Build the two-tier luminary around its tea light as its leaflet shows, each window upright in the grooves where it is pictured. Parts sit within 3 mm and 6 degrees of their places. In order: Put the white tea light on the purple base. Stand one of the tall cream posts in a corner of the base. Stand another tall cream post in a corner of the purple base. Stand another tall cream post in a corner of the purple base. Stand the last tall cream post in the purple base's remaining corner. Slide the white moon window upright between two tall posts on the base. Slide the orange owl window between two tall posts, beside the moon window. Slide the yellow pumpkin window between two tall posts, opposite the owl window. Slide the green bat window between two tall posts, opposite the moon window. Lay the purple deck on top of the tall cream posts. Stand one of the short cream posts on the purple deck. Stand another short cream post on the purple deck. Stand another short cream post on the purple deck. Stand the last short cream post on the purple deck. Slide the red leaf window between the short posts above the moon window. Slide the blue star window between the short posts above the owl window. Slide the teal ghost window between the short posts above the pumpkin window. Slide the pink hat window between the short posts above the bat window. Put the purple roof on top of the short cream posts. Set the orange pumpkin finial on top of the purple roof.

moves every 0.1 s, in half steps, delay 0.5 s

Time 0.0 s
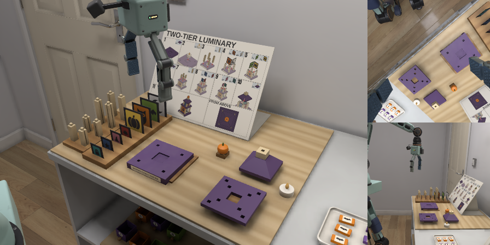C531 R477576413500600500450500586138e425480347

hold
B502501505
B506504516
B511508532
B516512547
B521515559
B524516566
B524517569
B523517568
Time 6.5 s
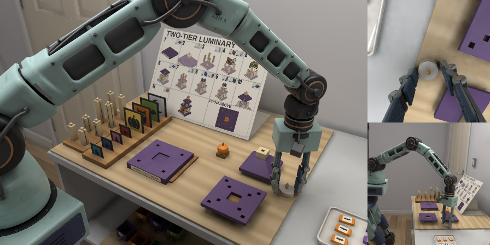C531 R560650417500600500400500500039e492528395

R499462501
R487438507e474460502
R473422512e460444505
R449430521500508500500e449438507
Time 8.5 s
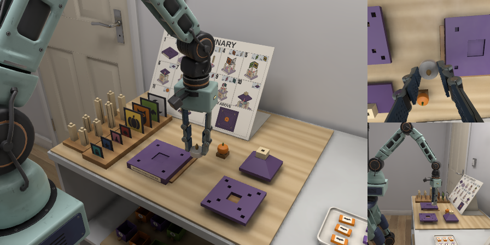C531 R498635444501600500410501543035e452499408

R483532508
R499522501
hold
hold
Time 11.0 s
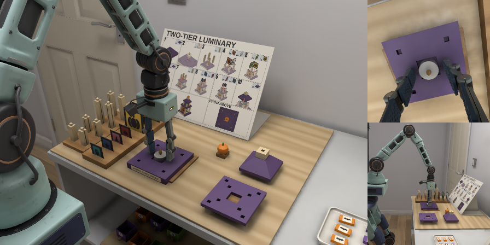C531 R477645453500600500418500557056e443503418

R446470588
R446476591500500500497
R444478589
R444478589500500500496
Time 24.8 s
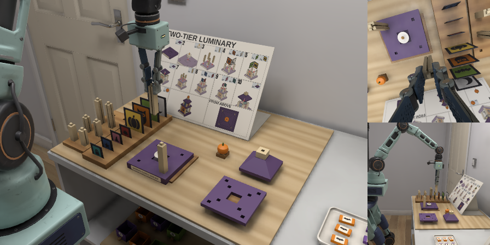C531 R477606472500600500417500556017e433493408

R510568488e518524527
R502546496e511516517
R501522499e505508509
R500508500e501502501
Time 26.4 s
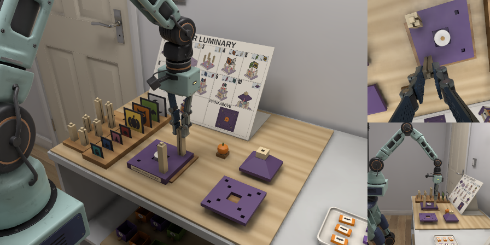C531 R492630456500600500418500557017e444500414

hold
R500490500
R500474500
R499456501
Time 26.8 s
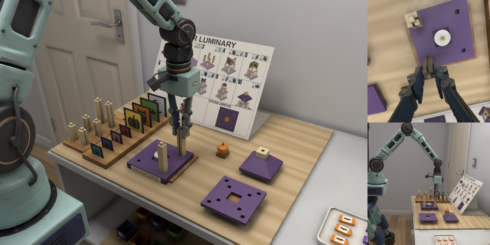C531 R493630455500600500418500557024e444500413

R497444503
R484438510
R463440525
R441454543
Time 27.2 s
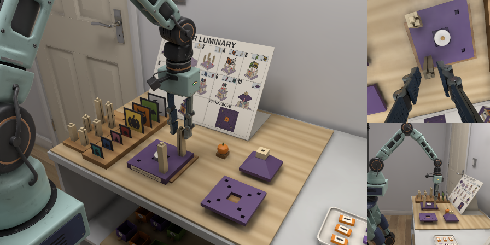C531 R492628455500600500418500557034e443499412

R427482556
R419502560
R418508559
R418506559
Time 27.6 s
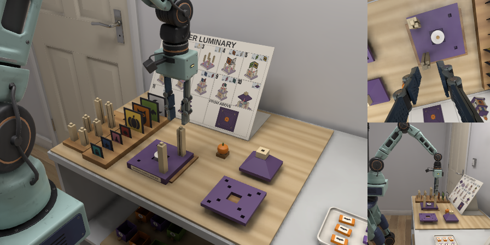C531 R488615458500600500418500557034e438494407

R417506560e463512527
R418508559
R417508560
R418506559
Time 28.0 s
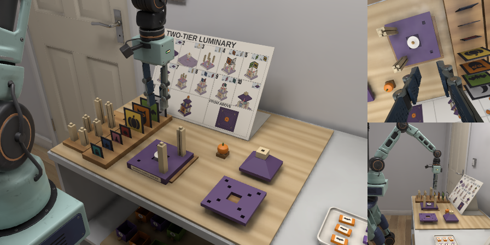C531 R472613471501600500418501557034e431494410

R418506559
R422510558
R424512556
R442518541
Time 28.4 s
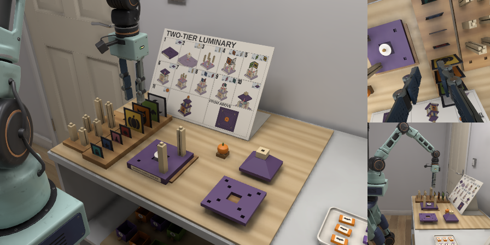C531 R454615484501600500418501557034e423498416

R471528519
R496528504
R501514501
hold
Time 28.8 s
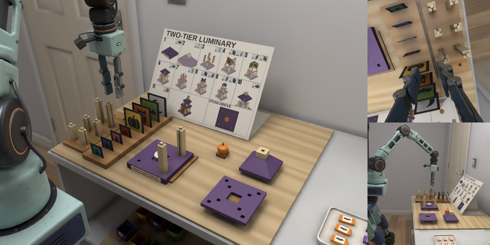C531 R437617496501600499418501557034e417503423

hold
hold
hold
R501510501
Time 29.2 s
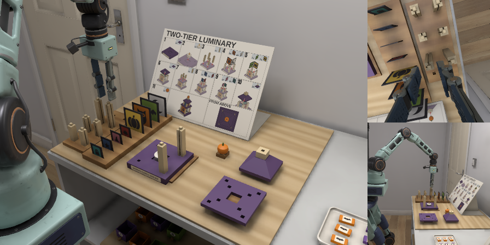C531 R433621499500600500418500557034e415506426

R503524503
R501536504
R500540503
R500536500
R500526500
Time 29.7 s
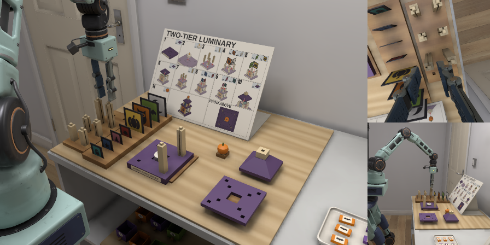C531 R433621499500600500418500557034e415506426

R501514499
R500506500
hold
R500500500500500500474
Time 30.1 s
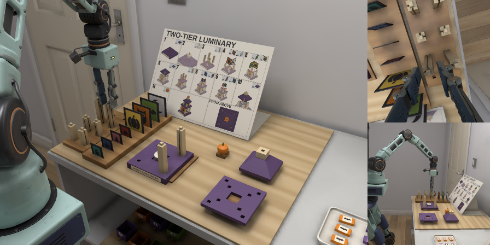C531 R433630500500600500418500557034e416510430

hold
hold
hold
hold
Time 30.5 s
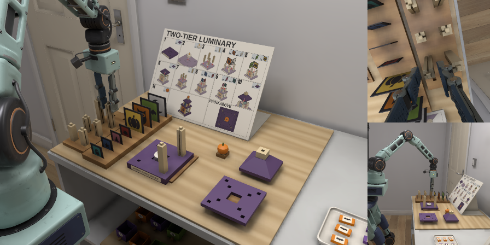C531 R433632500500600500418500557034e416511430

hold
R500496500
R500480500
R500458500
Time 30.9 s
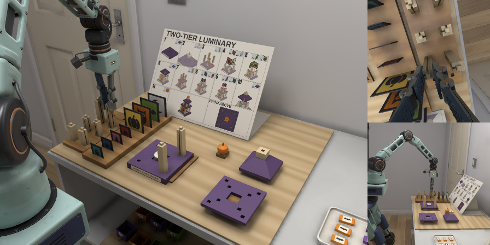C531 R433632500500600500418500557017e416511430

R500432500
R501410499
R506398494e495464463
R516402488
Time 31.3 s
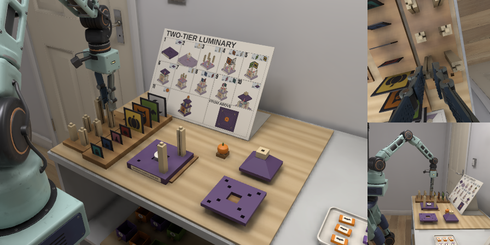C531 R433630500500600500418500557017e416510429

R542430468
R569464448
R583498437
R582518435
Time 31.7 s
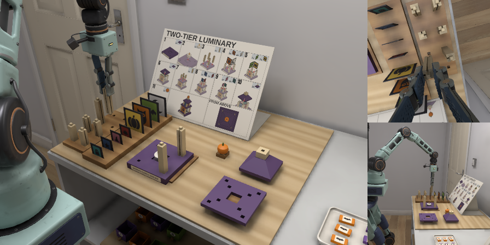C531 R434612499500600501418500557017e415503422

R581526437
R582528438
R582532438
R576542441
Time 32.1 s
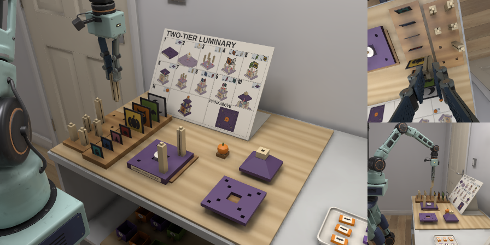C531 R444602491500600501418500557017e418497416

R559562455
R539578468
R519570485
R506548494
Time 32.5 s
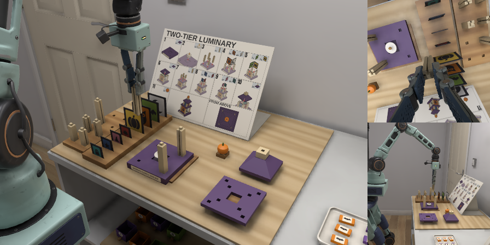C531 R462608477500600500418500557017e426494411

R500522500
hold
R500500500
hold
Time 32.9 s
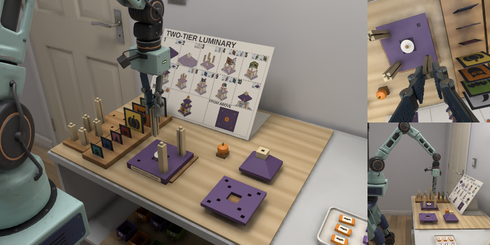C531 R474624468500600500418500557017e434497414

hold
R500506500
R501514501
R501518501
R501514501
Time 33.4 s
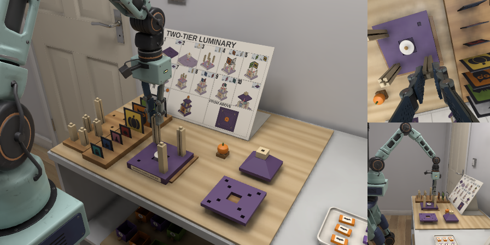C531 R474627468500600500418500557017e434498415

R500508500
hold
hold
R500502500500500500517
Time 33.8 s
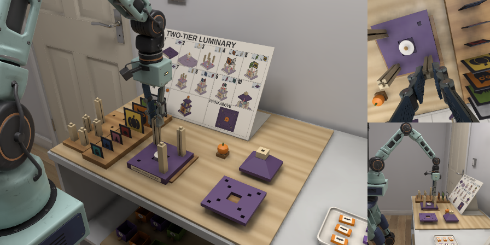C531 R474629468500600500418500557017e435500417

hold
hold
hold
hold
hold
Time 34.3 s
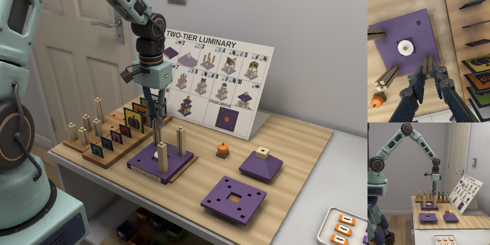C531 R474630468500600500418500557017e435500417

R500490500
R500474500e488490490
R499458501
R496444504
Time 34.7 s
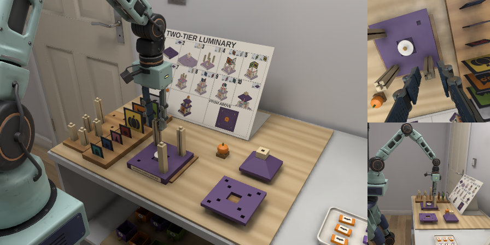C531 R474630468500600500418500557034e435500417

R481444515
R455456534
R434474549
R422490558
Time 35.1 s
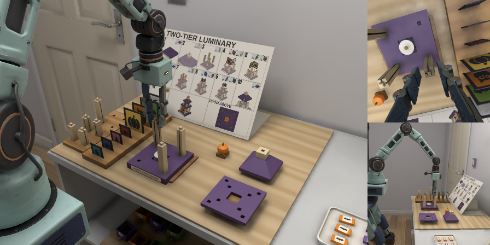C531 R474625468500600500418500557034e433498415

R419500558
R418504559
R419504560
R419502560
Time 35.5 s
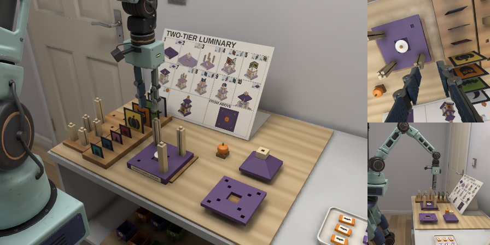C531 R465616475500600500418500557034e428495413

R419502560
R418502559
R422504558
R425506555e464534532
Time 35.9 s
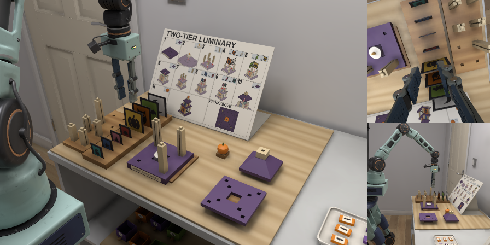C531 R448616488501600500418501557034e421499418

R445516541
R474528519
R494526506
R500514500
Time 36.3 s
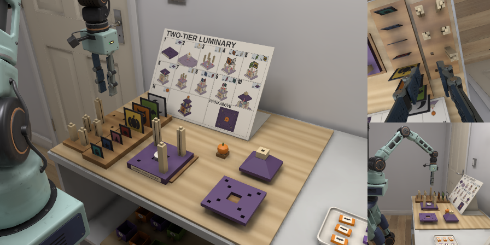C531 R430616501501600500418501557034e414505425

hold
hold
hold
R500510503
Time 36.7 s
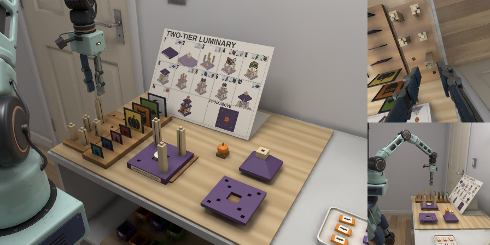C531 R423620506501600500418501557034e410510429

R500524503
R500536500
R500540500
R500538500
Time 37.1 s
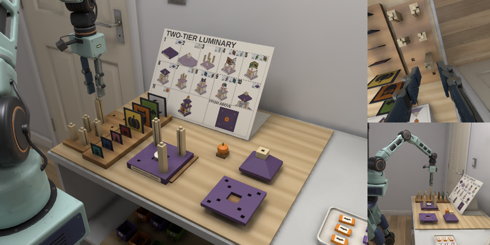C531 R423621506500600500418500557034e410511429

R500530500
R501516499
hold
hold
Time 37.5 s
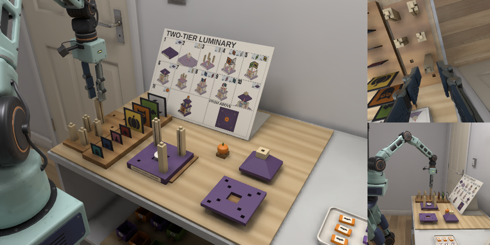C531 R423627507500600500418500557034e410513431

R500498500500500500474
hold
R499500501
hold
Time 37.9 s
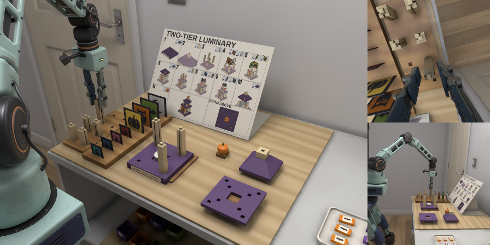C531 R423632507500600500418500557034e410515433

hold
hold
R500498500
R500482500
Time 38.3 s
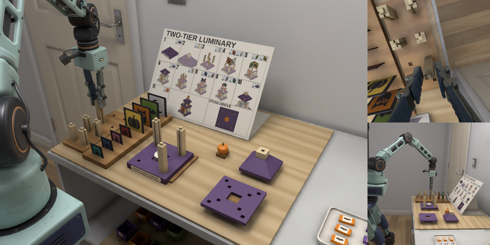C531 R423632507500600500418500557018e410515433

R503460497
R509434486
R518422472
R535434450
R550460428
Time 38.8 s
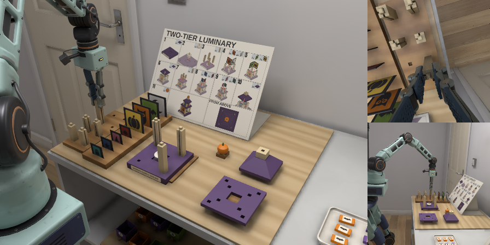C531 R423632507500600500418500557017e410515433

R558482416
R559496414
R560502412
R560502412
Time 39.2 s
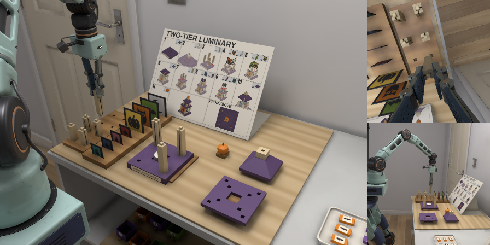C531 R426617503500600501418500557017e412505424

R561502411
R561502411e515474455
R560502412
R557508415
